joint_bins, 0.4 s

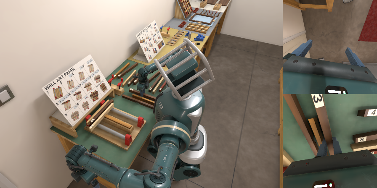R joints 87 87 -102 131 -100 79 59, 307 -342 41, 0 1 -100, -24 -97 -1, 19. L joints -2 117 3 104 117 -84 79, 370 448 230, 0 -1 -100, -90 43 0, 110. Torso joints 322. Base. Camera 69 730 1059, 17 -71 -68, -97 -23 1

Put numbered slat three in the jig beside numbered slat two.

172 86 138 125 169 162 100 1 128 129 128 128 129 128 128 255 127 128 128 128
